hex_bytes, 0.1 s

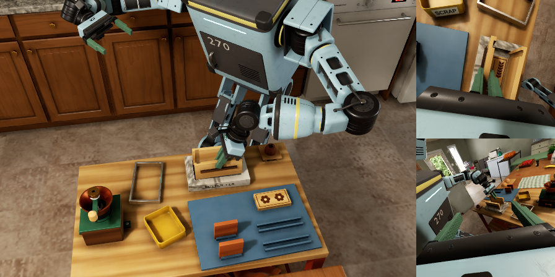R -306 731 1184, 77 20 -60, -63 13 -77, 110. L 32 984 868, -40 92 -7, -15 1 99, 11. Base. Camera 1081, 0 71 70, 100 0 0

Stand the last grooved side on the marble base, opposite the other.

8008008008008008000007FB7FC8187FF80D7FFFFB800800800
